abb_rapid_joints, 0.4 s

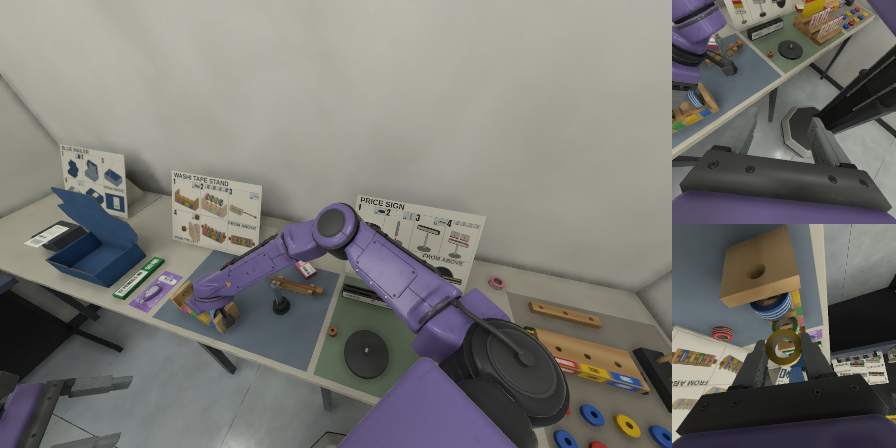R joints 93 6 56 74 46 41 -116, 648 44 912, 61 24 -75, -38 93 0, 47. L joints 149 19 -8 115 56 -76 58, 400 193 1054, -21 -74 -64, -96 26 1, 72. Torso joints 818. Base. Head -38 42. Camera 117 -51 1541, 59 -45 -67, -61 -79 0
T_ROB_R: MoveAbsJ [93.3,6.1,56.3,73.5,45.9,41.4,-116.4], vmax, fine, tool0;
T_ROB_R: g_MoveTo 46.6;
T_ROB_L: MoveAbsJ [149.0,18.6,-7.7,114.6,55.6,-75.7,58.0], vmax, fine, tool0;
T_ROB_L: g_MoveTo 71.6;
Set_torso [817.9];
Set_base [0.0,0.0,0.0];
Set_head [-37.5,42.1];

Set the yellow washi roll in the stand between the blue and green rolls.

T_ROB_R: MoveAbsJ [90.4,8.0,56.0,72.9,41.6,34.0,-115.5], vmax, fine, tool0;
T_ROB_R: g_MoveTo 37.6;
Set_head [-37.4,42.1];
